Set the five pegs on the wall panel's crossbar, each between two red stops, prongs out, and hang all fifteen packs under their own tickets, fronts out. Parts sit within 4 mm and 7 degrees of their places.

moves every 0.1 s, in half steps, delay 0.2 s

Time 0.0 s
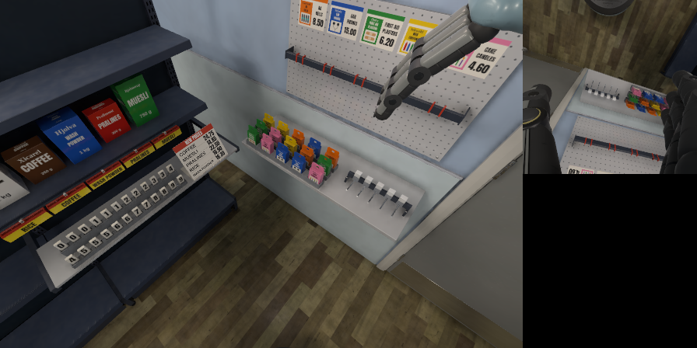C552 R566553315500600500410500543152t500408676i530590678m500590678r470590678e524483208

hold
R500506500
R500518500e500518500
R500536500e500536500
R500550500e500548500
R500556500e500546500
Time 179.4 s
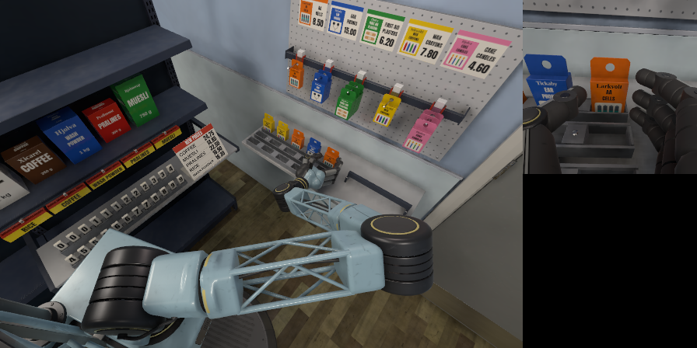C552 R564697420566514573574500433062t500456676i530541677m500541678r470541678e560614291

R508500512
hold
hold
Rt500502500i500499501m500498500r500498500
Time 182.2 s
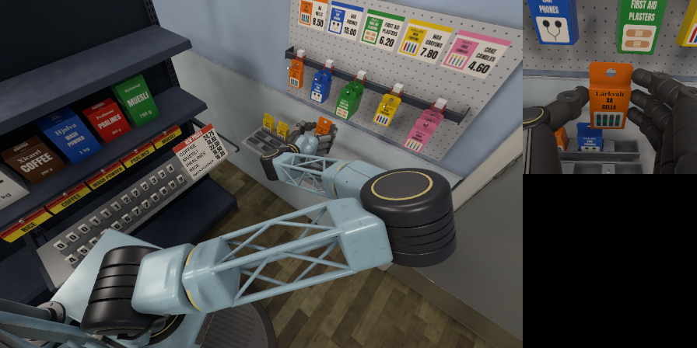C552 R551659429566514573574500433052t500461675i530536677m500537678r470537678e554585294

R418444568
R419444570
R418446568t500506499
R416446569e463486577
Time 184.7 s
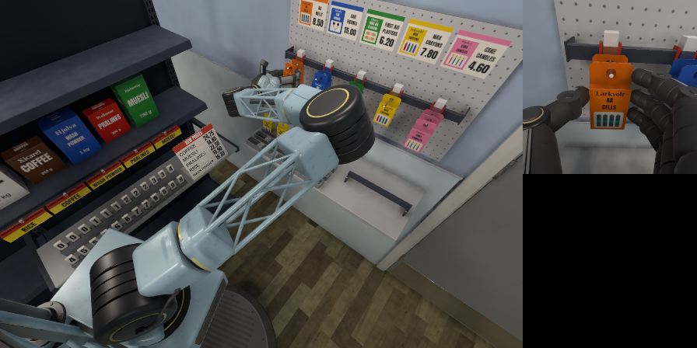C552 R523632477568510573573499432052t500462675i530536678m500537678r470537678e535578339

R501504502500500500500t500499500i500501500m500501500r500501500
hold
Rt500499500i500502500m500501500r500501500
Rt500499500i500502500m500501500r500501500
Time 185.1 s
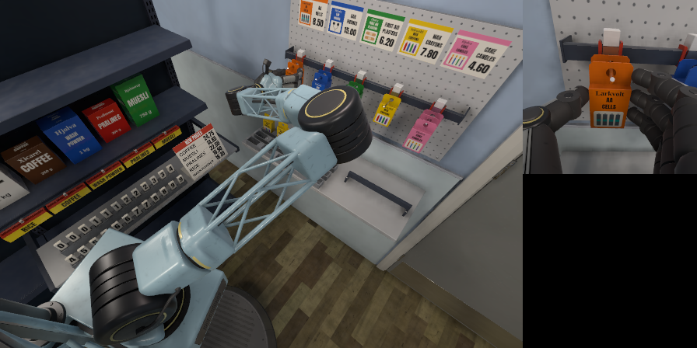C552 R525633479568510572573499432053t500461676i530536678m500537678r470537678e534580340

Rt500497500i500504500m500503500r500503500
Rt500496500m500504500r500504500
Ri500503500m500503500r500503500
Ri500502500
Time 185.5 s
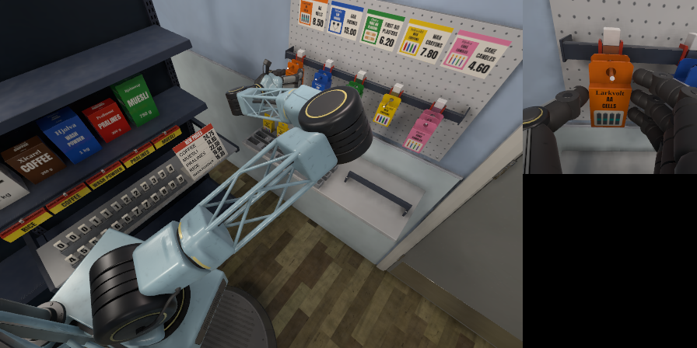C552 R525633479568510573573499432056t500459676i530538678m500539678r470539678e534580340

hold
hold
R488500486
R473500469e504496491
R456498448e503490487
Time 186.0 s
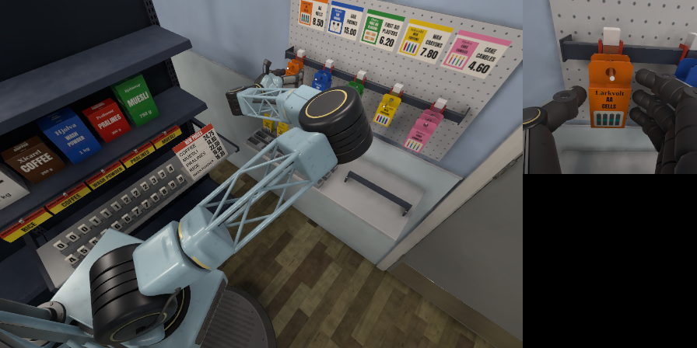C552 R525633479568510573573499432062t500456676i530541678m500541678r470541678e534580340

R450502436e503488487
R461514435e506492486
R483528439e513504482
R517554445498500501500
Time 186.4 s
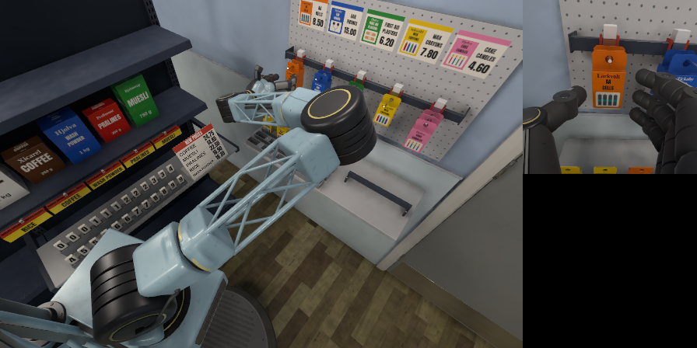C552 R516633469568510573573499432062t500456676i530541678m500541678r470541678e535578338

R539572445499500503500
R552584443
R554588442499500503500
R554588442e540546455
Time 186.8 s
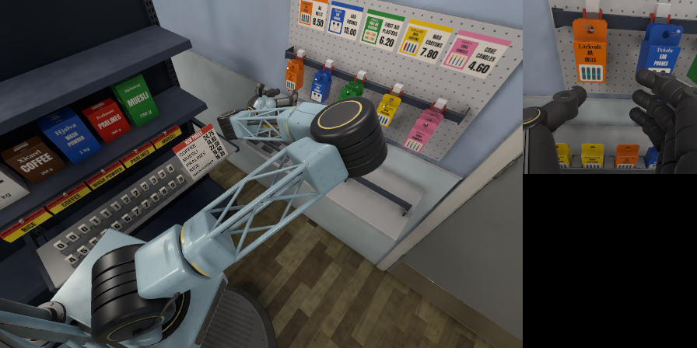C552 R520645457567511573573500432062t500456676i530541678m500541678r470541678e539580332

R553588440497498504500e538548452
R553592444e536550455
R548594449e530552462
R545598455e529558468
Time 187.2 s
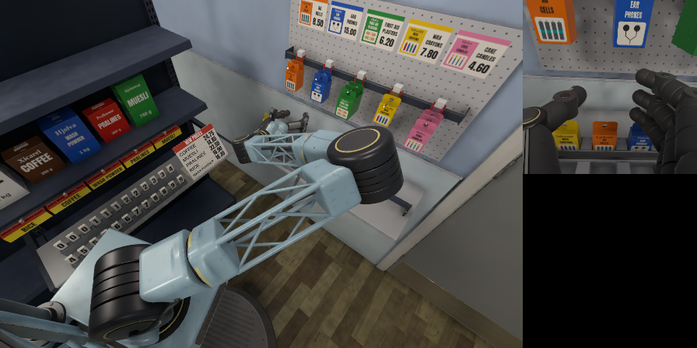C552 R530662445567513573574500433062t500456676i530541678m500541678r470541678e547589324

R544600458
R540598464
R535592471
R528572479
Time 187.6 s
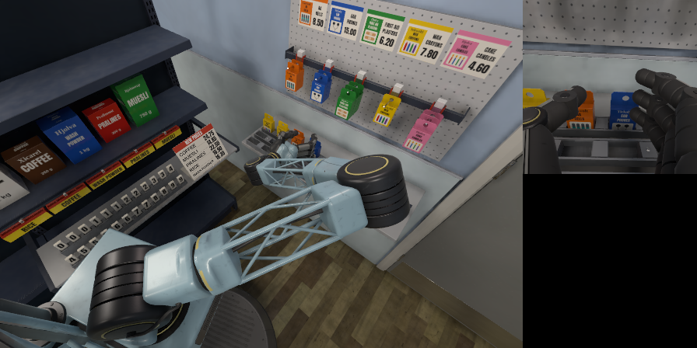C552 R539682436566513574574500433062t500456676i530541678m500541678r470541678e552601317

R517548485
R507522492
hold
hold
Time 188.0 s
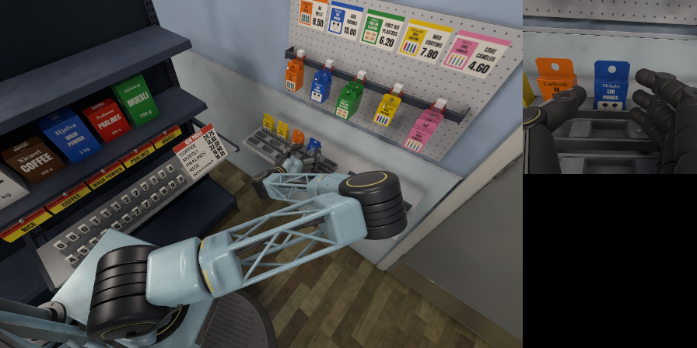C552 R544695432566513574574500433062t500456676i530541678m500541678r470541678e555610315

hold
hold
R509504509
R518508518498500501500
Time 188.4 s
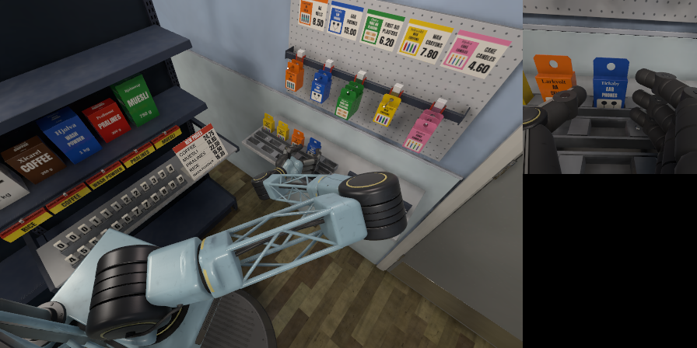C552 R544696432567514573574500433062t500456676i530541678m500541678r470541678e555611315

R523510524
R521506525
R518502522
R516500519
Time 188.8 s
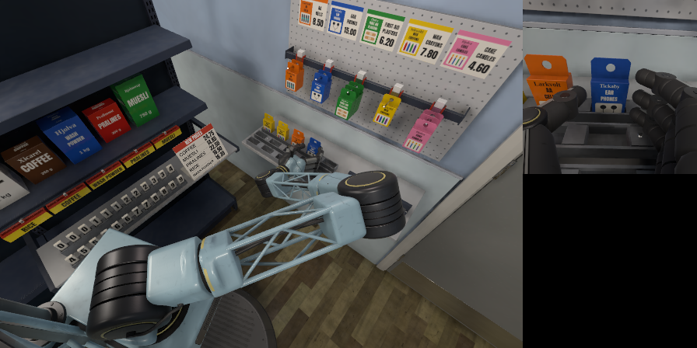C552 R547697435567514573574500433062t500456676i530541678m500541678r470541678e554611316

R510498511
hold
hold
Rt500502500i500499500m500498500r500498500
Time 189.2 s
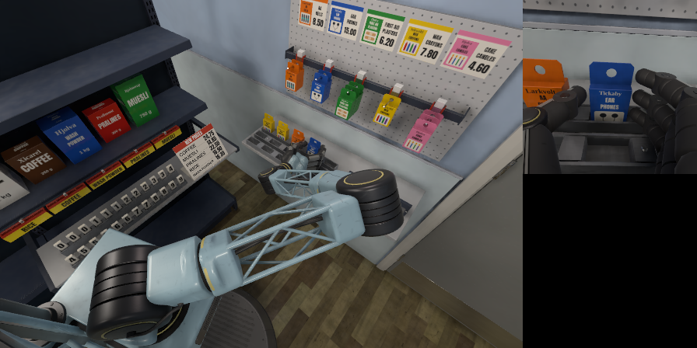C552 R550697439566514573574500433062t500456676i530541678m500541678r470541678e554612317

Rt500505500i500496500m500495500r500495500
hold
Rt500501500i500500501m500500501r500500501
Rt500503500i500499500m500499500r500499500
Rt500506499i500497500m500497500r500497500
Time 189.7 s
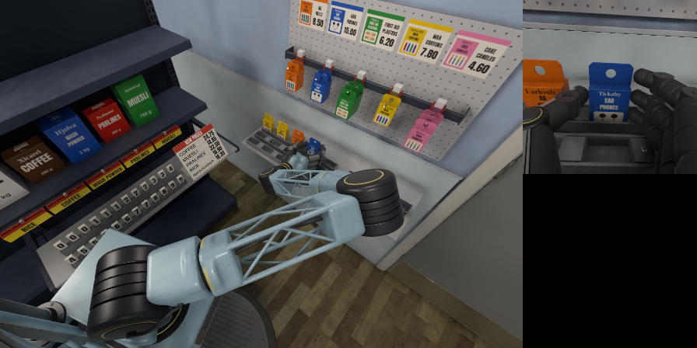C552 R550697439566514573574500433055t500459676i530538678m500538678r470538678e554611317

Rt500509498i500495499m500495499r500495499
hold
Ri500496500m500495499r500495499
Rt500506499
hold
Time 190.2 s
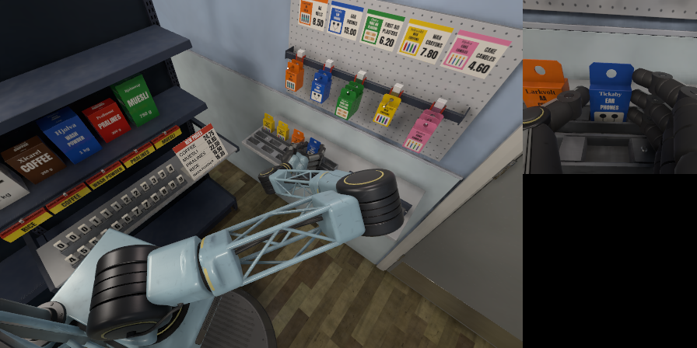C552 R550697439566514573574500433052t500462675i530537678m500537678r470537678e554611317

Rt500505499i500497499
R500490500i500498499m500496499r500496499e502498495
R500472500t500504500e503484487
R499450498m500497500r500497500
R495432494
R487414488
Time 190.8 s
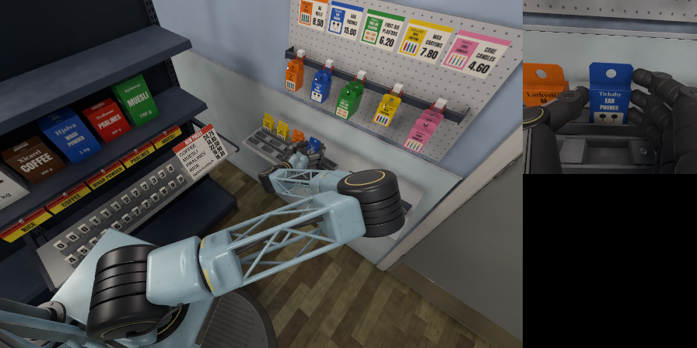C552 R550695439566514573574500433052t500462675i530537678m500537678r470537678e554610316

R483400484t500505499i500498500m500496499
R479388484t500504499i500499500m500497499
R476386492t500503499
R470386504t500502500i500500501r500498500e479416481
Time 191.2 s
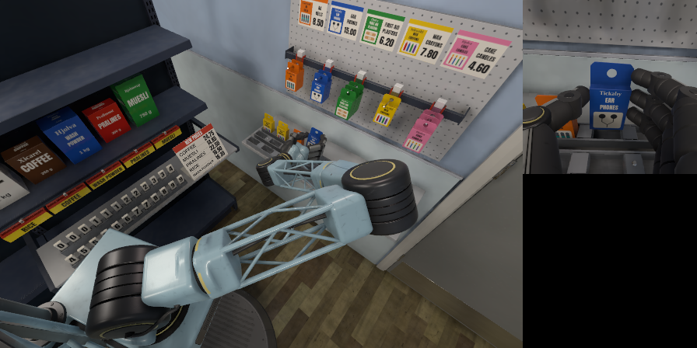C552 R548679436566515573574500433052t500462676i530535677m500537678r470536678e553597312

R467388514m500498500r500499500
R465390520m500497500
R462392523502500499500m500498500
R468400525
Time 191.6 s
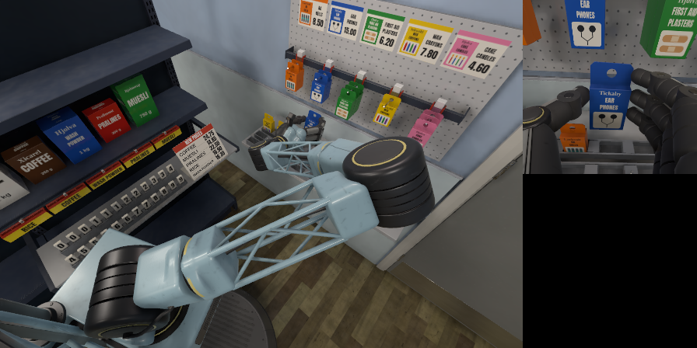C552 R543656436566515573574500433053t500461676i530536678m500537678r470536678e549579308

R480416528t500502500
R497440530i500501500e482470500
R512466532
R516484523t500501500
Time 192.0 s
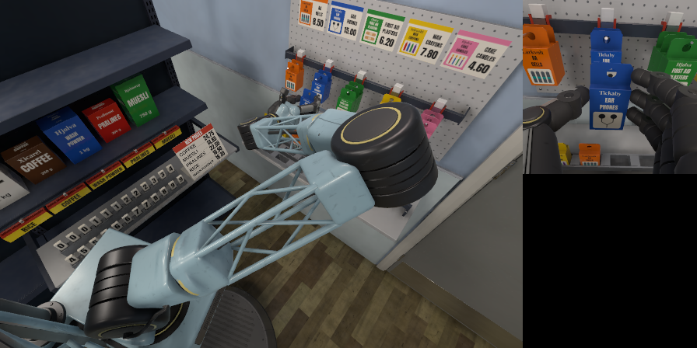C552 R536636441567514573574500433053t500461676i530535678m500537678r470536678e542565308

R511494513
hold
hold
hold
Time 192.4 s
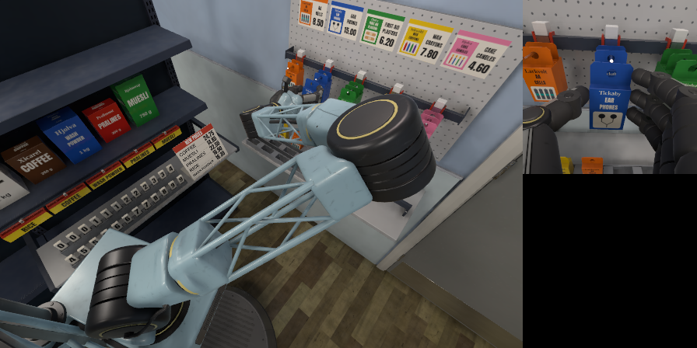C552 R539632446567514573574500433053t500461676i530536678m500537678r470536678e541564309

R505498506500502496500
R511494513501502493500
R513494518500504491500
R514494515501504493500
R514496515
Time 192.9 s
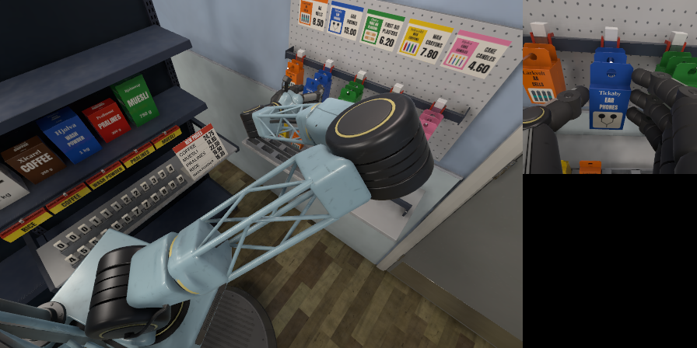C552 R540631447567512573573498432053t500461676i530536678m500537678r470536678e540564310

R514500515
R512504514
R508508512
R506510508
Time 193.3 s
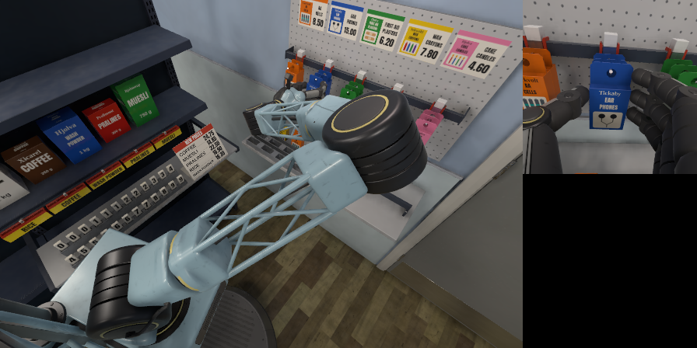C552 R543630451569510572572496431053t500461676i530536678m500537678r470536678e540565313

R504512504m500499500r500500499
R503510501t500501500r500499500
Rt500499500m500501500r500501500
Ri500501500
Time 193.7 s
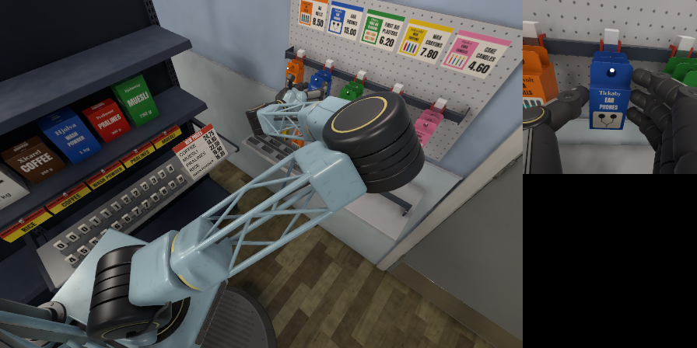C552 R544632452569510572572496431053t500461676i530536678m500537678r470536678e541566314

Rt500499500i500502500m500501500r500501500
Rt500498500m500502500r500502500
Rt500496500i500504500m500504500r500504500
Rt500495500i500505500m500504500r500505500
Rt500497500
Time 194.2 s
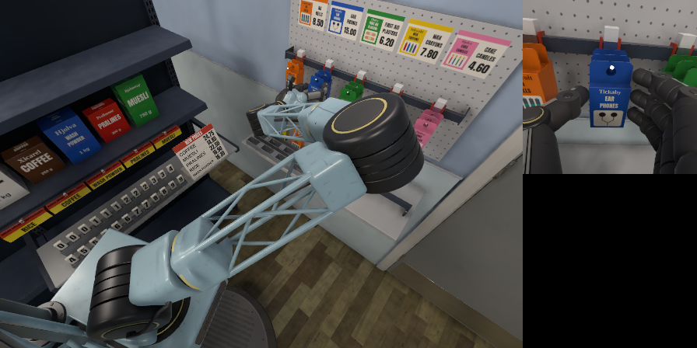C552 R545633452569510572572496431056t500459676i530538678m500538679r470538678e541567314

Rr500502500
hold
hold
R487500487
R472502471
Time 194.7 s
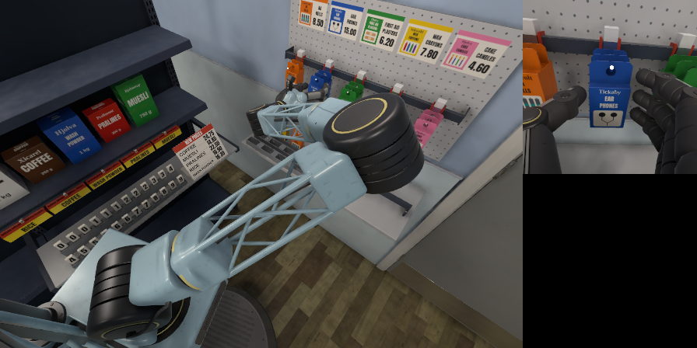C552 R545633452569510572572496431063t500456676i530542678m500542679r470542678e541567314

R459510458e502498495
R457524459e505510502
R463554471e513534516
R470582490499498503500
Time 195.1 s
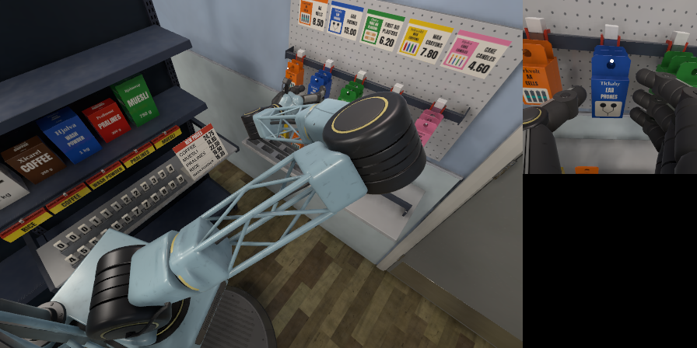C552 R540634448569510572572496431063t500456676i530542678m500542679r470542678e541566313

R476606501498498505500
R478614504501498506500
R477618503501498506500e520592544
R479618504500496504500e517594538
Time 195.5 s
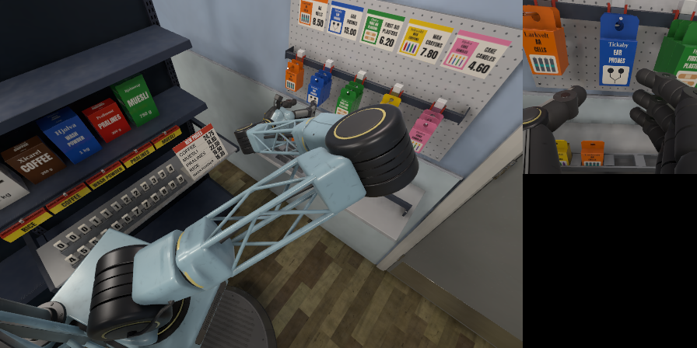C552 R533648444568511572573497432063t500456676i530542678m500542679r470542678e543575318

R484618504499498503500e510594542
R486618507e505592545
R487614509e501590542
R490604507e497586535
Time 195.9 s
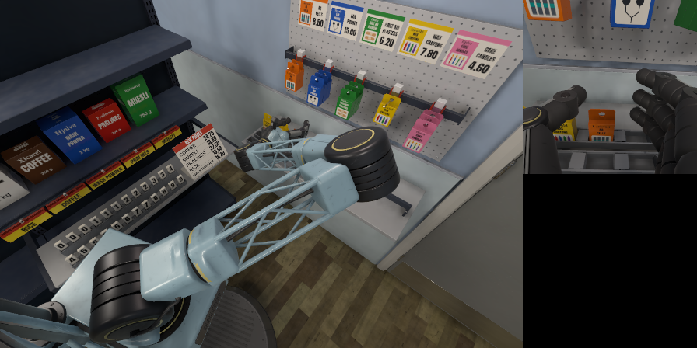C552 R529672445566513574574500433063t500456676i530542678m500542679r470542678e547594327

R496580504
R497552504
R498524501
hold
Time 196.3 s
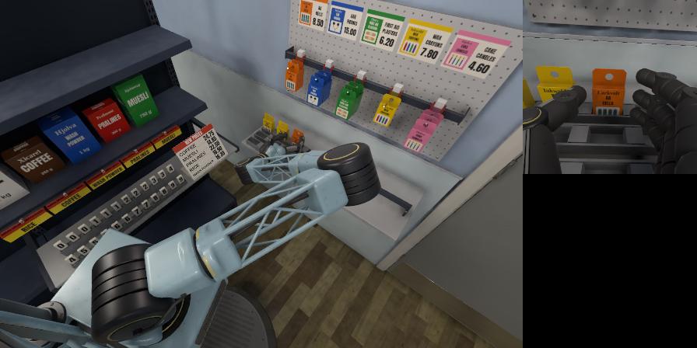C552 R528693447567513573574500433063t500456676i530542678m500542679r470542678e546611335

hold
hold
R508504507499500503500
R517508516
R523508524
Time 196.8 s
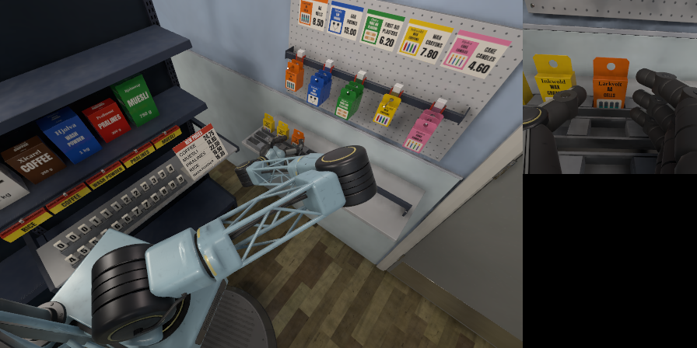C552 R527696447566513573574500433063t500456676i530542678m500542679r470542678e546613336

R521506525
R520502521
R515500517
hold
